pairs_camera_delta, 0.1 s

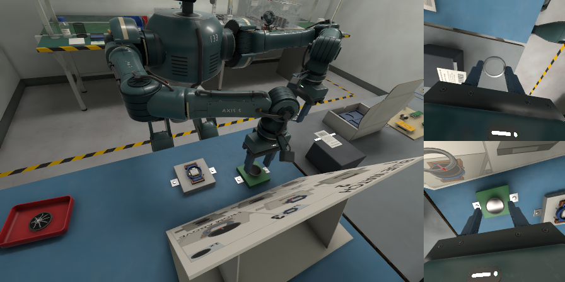R 132 71 554, -9 72 69, -91 23 -35, 58. L 281 -93 649, -9 72 69, -39 -66 64, 48. Base. Camera 470, 9 -72 -69

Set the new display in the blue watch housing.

R: position x=-2 y=+6 z=+6 | L: position x=+0 y=+0 z=+0 grip=-18
